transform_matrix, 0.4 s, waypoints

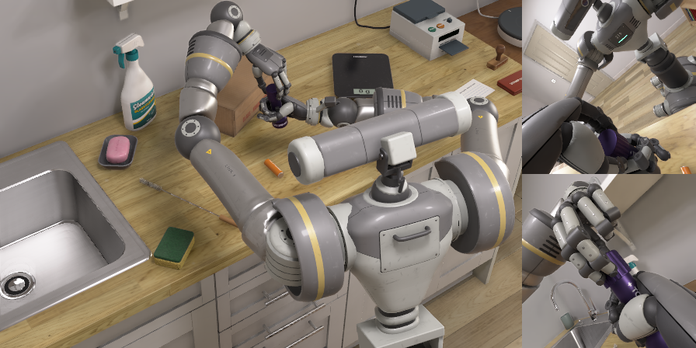R 606 100 208, -27 95 -14, 91 30 29, 0, tips 1 48 93, 15 33 77, 5 32 62, -6 22 59, -14 24 65. L 621 62 260, -2 -19 -98, 82 56 -12, 29, tips 12 -18 105, 20 -59 105, 5 -60 106, -8 -34 55, -18 -33 50. Camera -750 573 1335, 70 -24 -67, -34 -94 -1
right matrix: -0.317 0.908 -0.273 0.606 0.049 0.303 0.952 0.100 0.947 0.288 -0.141 0.208; gripper: 0.000; thumb: 0.001 0.048 0.093; index: 0.015 0.033 0.077; middle: 0.005 0.032 0.062; ring: -0.006 0.022 0.059; little: -0.014 0.024 0.065
left matrix: -0.577 0.816 -0.019 0.621 0.804 0.564 -0.188 0.062 -0.143 -0.124 -0.982 0.260; gripper: 0.029; thumb: 0.012 -0.018 0.105; index: 0.020 -0.059 0.105; middle: 0.005 -0.060 0.106; ring: -0.008 -0.034 0.055; little: -0.018 -0.033 0.050

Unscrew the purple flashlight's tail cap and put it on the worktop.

right matrix: -0.318 0.908 -0.273 0.606 0.051 0.304 0.951 0.100 0.947 0.289 -0.143 0.208; thumb: 0.008 0.074 0.073; index: 0.014 0.031 0.075; middle: 0.006 0.028 0.058; ring: -0.008 0.023 0.052; little: -0.013 0.023 0.059
left matrix: -0.825 0.564 -0.023 0.621 0.557 0.807 -0.193 0.062 -0.091 -0.172 -0.981 0.260; gripper: 0.012; thumb: 0.013 -0.031 0.102; index: 0.020 -0.055 0.104; middle: 0.005 -0.054 0.103; ring: -0.008 -0.034 0.053; little: -0.018 -0.033 0.048
